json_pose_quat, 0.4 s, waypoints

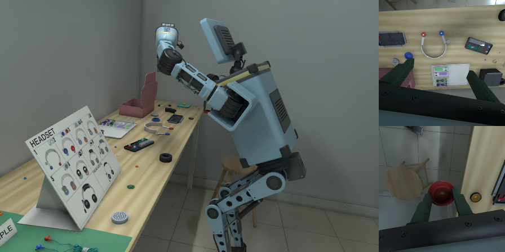R 385 -327 97, 1 1 -100, 84 55 1, 43. L 521 73 379, 0 0 -100, 0 100 0, 110. Base. Camera -296 1514 586, 38 -87 -30, -90 -43 10
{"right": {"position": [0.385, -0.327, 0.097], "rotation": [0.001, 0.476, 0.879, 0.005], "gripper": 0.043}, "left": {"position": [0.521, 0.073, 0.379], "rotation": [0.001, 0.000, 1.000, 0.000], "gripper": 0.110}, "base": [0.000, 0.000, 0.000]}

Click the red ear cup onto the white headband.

{"right": {"position": [0.452, -0.198, 0.097], "rotation": [0.002, 0.476, 0.880, 0.006], "gripper": 0.033}, "left": {"position": [0.522, 0.073, 0.379]}}
